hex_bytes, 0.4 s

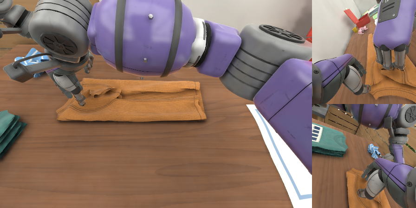R -210 276 267, 2 100 -2, -77 3 63, 35, tips 15 22 124, 21 72 126, 4 72 125, -13 72 122. L -247 280 388, -1 100 -1, -93 -2 -37, 34, tips 15 -22 124, 21 -72 126, 4 -71 125, -12 -72 121. Base. Head 0 49. Camera 348, 0 75 66, 100 0 0

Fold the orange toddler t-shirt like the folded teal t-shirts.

95E9A88F07D07F56A8A348008008008008008008008008008008008007C68328DB82F801A2DA48800800800800800800800800800800800800800800800800800
